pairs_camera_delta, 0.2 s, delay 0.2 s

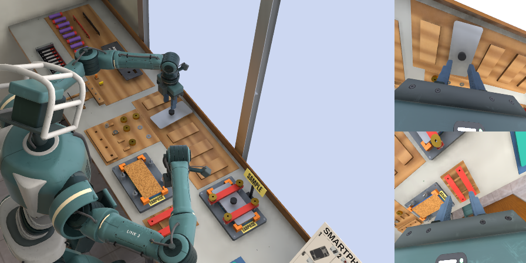R -62 204 1643, -4 64 77, 23 75 -62, 40. L -107 -113 2008, -5 64 76, 61 63 -49, 37. Base. Camera 1545, 5 -64 -77

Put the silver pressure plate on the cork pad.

R: position x=+40 y=+27 z=-46 rotation rx=+0.5 ry=-12.5 rz=-13.8 | L: position x=+5 y=+11 z=+15 rotation rx=+0.2 ry=+0.3 rz=-0.4
